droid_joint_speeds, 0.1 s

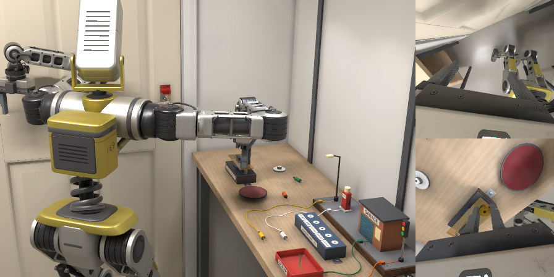R joints 86 76 -92 109 -93 85 124, 390 -366 72, 0 0 -100, -100 0 0, 24. L joints 100 -15 58 138 -123 -104 -131, 169 384 245, 0 0 -100, 0 -100 0, 110. Torso joints 359. Base. Camera -1456 -842 846, 89 30 -34, 32 -95 1

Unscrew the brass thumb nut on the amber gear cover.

[-0.07, 0.00, 0.08, 0.00, -0.02, 0.02, -2.05, 1.00, 0.00, 0.00, 0.00, 0.00, 0.00, 0.00, 0.00, 0.00, 0.000, 0.000, 0.000, 0.00]
